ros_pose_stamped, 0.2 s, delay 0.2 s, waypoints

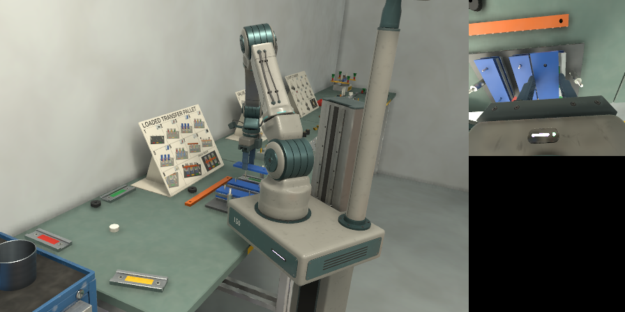R -111 -430 108, 0 0 -100, -86 -51 0, 47. Base. Camera 806 856 691, -52 -79 -33, -85 53 7
pose: {position: {x: -0.1110, y: -0.4298, z: 0.1078}, orientation: {x: -0.868, y: 0.497, z: 0.000, w: 0.002}}
gripper: {position: 0.0469}
base: {forward: 0.0000, left: 0.0000, turn_left: 0.000}

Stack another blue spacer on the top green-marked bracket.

pose: {position: {x: -0.1385, y: -0.4298, z: 0.0907}, orientation: {x: -0.868, y: 0.496, z: 0.001, w: 0.003}}
gripper: {position: 0.0370}
base: {forward: 0.0010, left: 0.0000, turn_left: 0.000}
